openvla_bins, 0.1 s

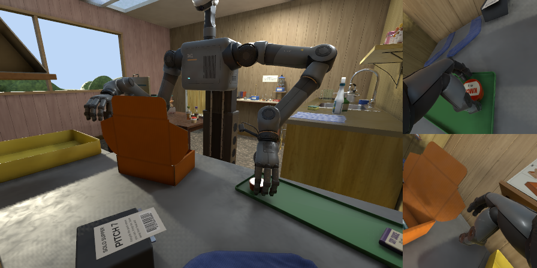R -390 -54 723, 2 97 -24, 5 -25 -97, 60, tips 17 9 123, 27 85 124, 6 86 125, -16 85 121. L 184 158 591, -7 96 28, 17 -27 95, 70, tips 16 -4 123, 28 -91 125, 6 -90 124, -17 -91 121. Base. Camera 339, 1 -96 -27

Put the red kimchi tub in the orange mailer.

128 128 128 128 128 128 160 128 128 128 128 128 128 128 128 128 128 128 128 128 128 128 128 128 128 162 128 127 128 128 129 128 128 129 128 128 129 128 128 128 128
